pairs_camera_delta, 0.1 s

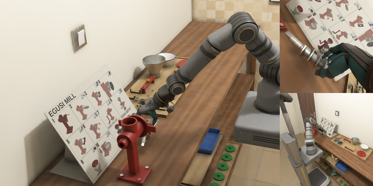R 23 129 1535, -2 87 49, -99 -9 12, 34, tips 15 11 105, 20 57 105, 2 57 105. Base. Camera 909, -8 -88 -47

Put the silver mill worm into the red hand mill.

position x=+0 y=-2 z=-1 rotation rx=-0.4 ry=+0.1 rz=-0.2 grip=-15 thumb thumb_x=+3 thumb_y=+40 thumb_z=-14 index index_x=-4 index_y=-25 index_z=-11 middle middle_x=+2 middle_y=-13 middle_z=-5 | base forward=+0 left=+0 turn_left=+0.0
